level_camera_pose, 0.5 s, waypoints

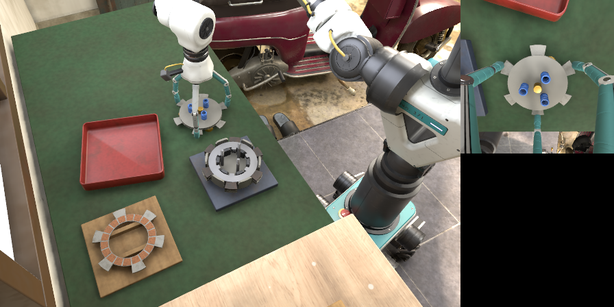R -72 766 701, 0 100 0, 8 0 100, 150, tips 0 -80 200, 70 42 200, -71 42 200. Camera 787, 1 81 59, 100 -2 0
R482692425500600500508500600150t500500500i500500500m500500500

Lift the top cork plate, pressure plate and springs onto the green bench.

R482692425500600500507500600161t500494500i504502500m496502500
